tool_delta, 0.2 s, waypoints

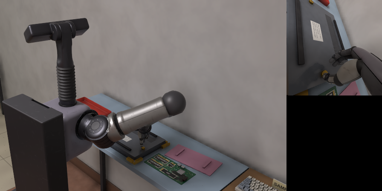R 19 926 1440, 0 100 0, 9 0 100, 28, tips 13 19 104, 20 59 105, 5 60 105, -8 34 56. Base. Camera 991, 1 43 90, 100 -3 0

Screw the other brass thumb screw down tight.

R501501500500500500499t500500500i500500500m500500500r500500500 B500489498
